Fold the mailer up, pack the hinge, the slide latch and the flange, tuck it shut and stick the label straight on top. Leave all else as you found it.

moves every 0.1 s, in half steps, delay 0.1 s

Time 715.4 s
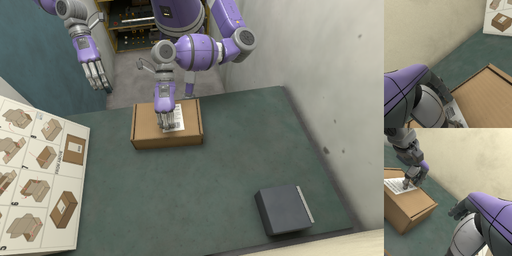C558 R419630387508597477535476410096t516489623i521604625m504604625r487605621e352574470 L474649348500599485496515599036t518482626i521431626m504431625r488430622e541620412

L509502443t499493499
L505500464t498496499
L503498487t497499500
Lt497501500
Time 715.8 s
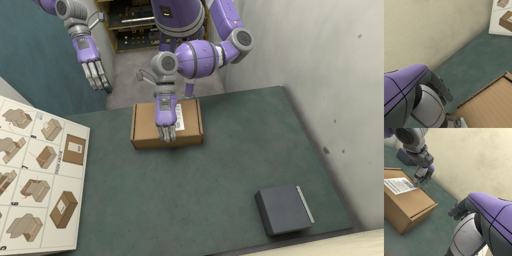C558 R419630386508597477535476410096t516489623i521604625m504604625r487605621e352574470 L476650339500599485496515599028t517474624i521431626m504431625r488430622e538619410

hold
L498492502500502500500t499504500i500497500m500497500r500497500
L495460515502506500500t500509500i500492500m500492500r500492500
L492430532502512498500t500514500i500487500m500487500r500487500
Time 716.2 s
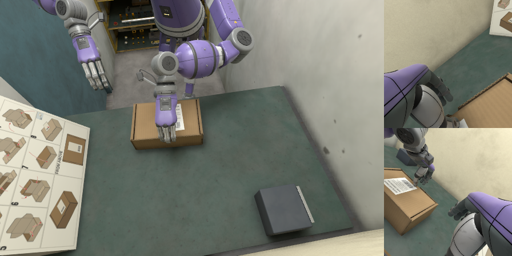C558 R419630386508597477535476410096t516489623i521604625m504604625r487605621e352574470 L475648340500599484497516599032t515477624i521429626m504429625r488429622e539618410

L485430554504524497500t500512500i500488500m500488500r500488500
L479452568507534496500t500508500
L476466574510540498500
L476468574510540498500
